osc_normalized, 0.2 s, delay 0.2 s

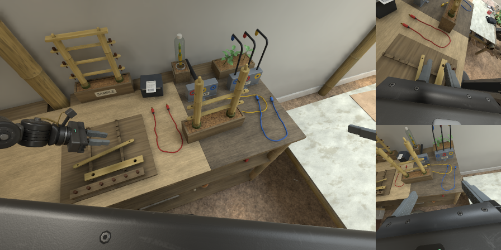R 423 -452 399, 69 38 -61, 48 -88 0, 110. L 424 350 182, 32 -67 -67, -83 -54 15, 31. Base. Head 5 57. Camera 119 6 795, 54 4 -84, 8 -100 0

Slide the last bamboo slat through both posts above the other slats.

[0.000, 0.000, 0.000, 0.000, 0.000, 0.000, -1.00, -0.114, 0.257, -0.076, 0.041, -0.017, 0.010, 0.44, 0.000, 0.000, 0.000, 0.000, 0.000]
